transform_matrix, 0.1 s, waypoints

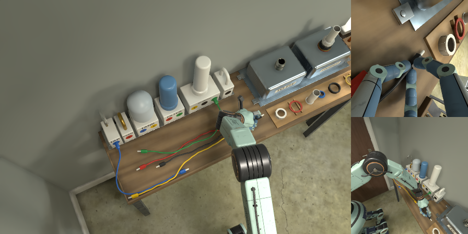R 507 -339 16, 2 -70 -71, -87 -37 34, 8, tips 0 -7 146, 14 9 147, -9 9 147. Base. Camera 173 210 1414, 33 -16 -93, -44 -90 -1
matrix: 0.498 -0.867 0.018 0.507 -0.614 -0.367 -0.699 -0.339 0.613 0.337 -0.715 0.016; gripper: 0.008; thumb: 0.000 -0.007 0.146; index: 0.014 0.009 0.147; middle: -0.009 0.009 0.147
base: 0.000 0.000 0.000

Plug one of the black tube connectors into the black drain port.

matrix: 0.510 -0.860 0.011 0.503 -0.614 -0.373 -0.695 -0.341 0.602 0.347 -0.719 0.009; gripper: 0.000; thumb: 0.000 -0.004 0.145; index: 0.007 0.004 0.144; middle: -0.003 0.002 0.144
base: 0.000 0.000 -0.001
